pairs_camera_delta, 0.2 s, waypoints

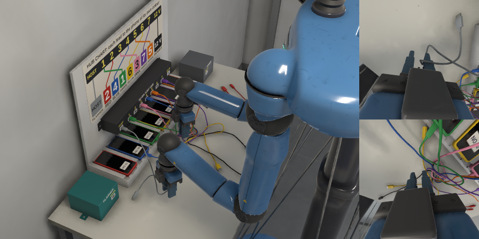R 17 51 1809, -1 75 66, -41 -61 68, 17. L -36 246 1607, -1 75 66, -52 -57 63, 26. Base. Camera 2106, 1 -75 -66

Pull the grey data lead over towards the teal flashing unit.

R: position x=+0 y=+0 z=+0 | L: position x=-27 y=-1 z=-23 rotation rx=+0.0 ry=+1.1 rz=+1.0 grip=+5
